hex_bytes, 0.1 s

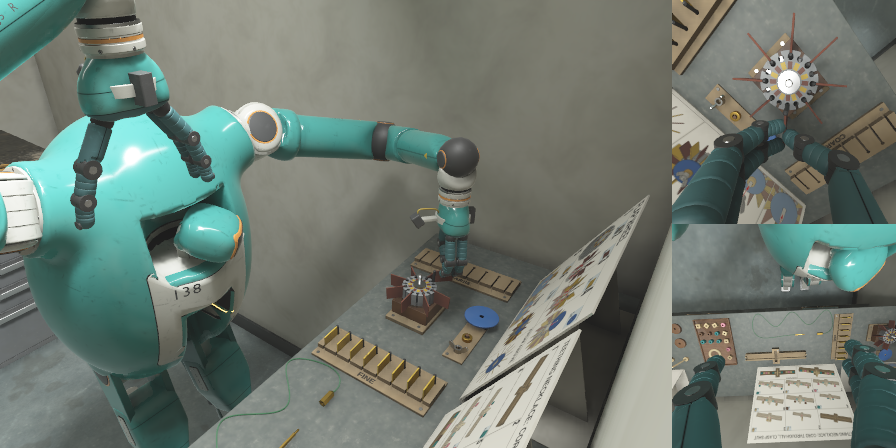R -217 224 493, 1 100 0, 61 -1 79, 126, tips 0 -75 146, 12 74 147, -12 74 147. L 214 553 803, 0 100 -5, -11 5 99, 0, tips 0 7 144, 12 -6 146, -12 -6 146. Base. Camera 660, -1 48 87, 100 2 0

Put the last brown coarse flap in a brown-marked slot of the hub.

8008008008008008000008008008008008008008008008007FF80181D800800800FFF800800800800800800800800800800800800
